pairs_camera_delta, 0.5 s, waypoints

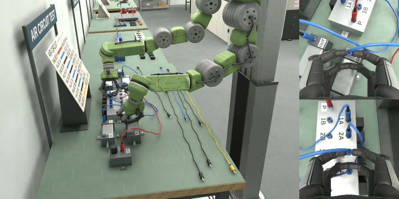R -207 -14 1552, 9 99 -7, -99 8 -10, 7, tips 19 -11 130, 18 13 130, -18 5 130, -18 -4 131. L -92 90 1321, -21 59 78, 89 -22 40, 8, tips 19 11 129, 18 -13 130, -18 -5 131, -18 5 131. Base. Camera 709, -4 -90 -44

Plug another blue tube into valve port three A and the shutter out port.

R: position x=+2 y=+9 z=+7 rotation rx=+3.4 ry=+0.3 rz=-0.3 grip=-7 thumb thumb_x=-1 thumb_y=+18 thumb_z=-12 index index_x=+0 index_y=-28 index_z=-20 middle middle_x=+0 middle_y=-27 middle_z=-23 ring ring_x=+0 ring_y=+27 ring_z=-24 | L: position x=+2 y=+10 z=+4 rotation rx=-3.1 ry=+1.0 rz=-1.9 grip=-8 thumb thumb_x=+0 thumb_y=-17 thumb_z=-11 index index_x=-1 index_y=+27 index_z=-20 middle middle_x=+0 middle_y=+27 middle_z=-24 ring ring_x=+0 ring_y=-27 ring_z=-23 | base forward=+0 left=+0 turn_left=+0.0
